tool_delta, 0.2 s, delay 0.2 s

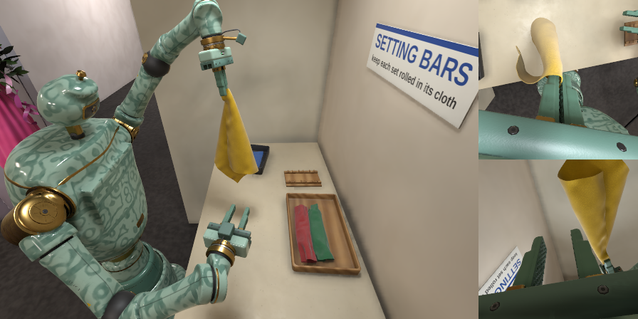R -26 498 463, 32 -3 95, -95 0 32, 31. L -61 244 723, 14 97 -19, -44 -11 -89, 2. Base. Camera 786, -3 57 82, 100 5 0

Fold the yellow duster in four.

R500500500 L498502502502497527498 B500500500
